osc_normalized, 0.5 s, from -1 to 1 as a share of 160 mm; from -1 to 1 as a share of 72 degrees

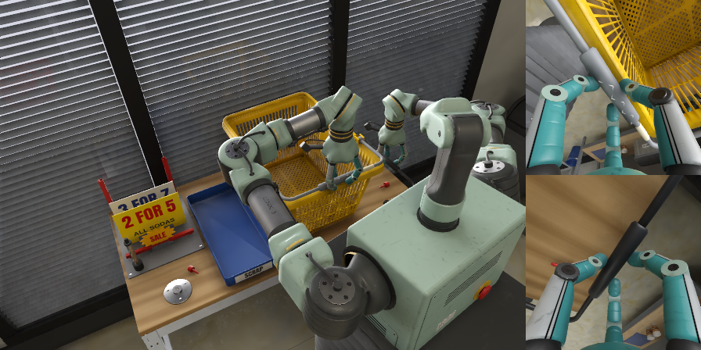R 514 -481 54, 1 0 -100, -16 -99 0, 33, tips 0 -17 150, 23 15 146, -23 15 146. L 382 -110 268, 0 0 -100, 99 -16 0, 32, tips 0 17 149, 23 -14 147, -23 -14 146. Base. Camera -226 481 1054, 64 -37 -67, -57 -82 -8

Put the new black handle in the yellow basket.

[0.009, 0.017, 0.732, -0.002, 0.006, 0.000, 0.76, 0.000, 0.000, 0.000, 0.001, -0.024, 0.001, 0.006, -0.029, 0.000, -0.002, -0.002, 0.177, 0.000, 0.000, 0.000, 0.77, 0.000, 0.000, 0.000, 0.000, 0.000, 0.000, 0.000, 0.000, 0.000, 0.000, 0.000, 0.000]
